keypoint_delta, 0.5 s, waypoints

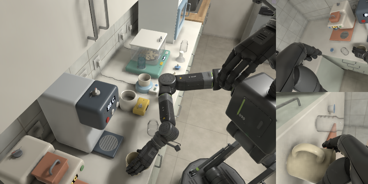R -9 907 475, -67 71 19, -26 1 -97, 96, tips 15 -12 123, 21 106 124, 4 106 125, -13 107 122, -28 104 102. L 278 360 450, 0 100 0, 91 0 41, 96, tips 15 12 123, 21 -106 124, 4 -106 125, -13 -107 122, -28 -104 102. Camera 1878, 0 69 72, 100 0 0

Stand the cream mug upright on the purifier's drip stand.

R500500500498501495500500504t500505501i500494501m500494500r500494500l500497502 L500500500501500500501500500
